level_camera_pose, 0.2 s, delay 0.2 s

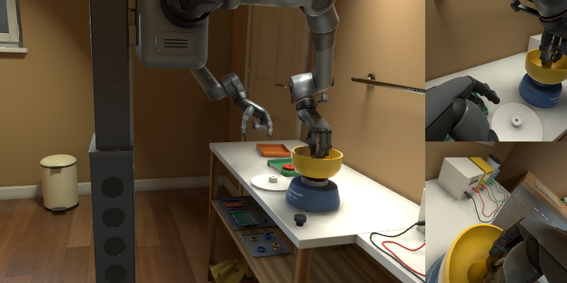R 332 324 1131, 0 100 0, 29 0 -96, 24, tips 17 25 124, 25 67 125, 6 65 125, -14 43 57. L 171 319 1356, -4 84 -54, -100 -7 -5, 51, tips 17 0 124, 28 -92 125, 6 -44 75, -13 -41 66. Base. Camera 1248, 1 25 97, 100 -3 0
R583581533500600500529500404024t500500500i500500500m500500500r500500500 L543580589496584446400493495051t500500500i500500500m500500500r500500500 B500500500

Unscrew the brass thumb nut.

R583581533500600500499500400031t500496500i501505500m500505500r500499501 Li501500500
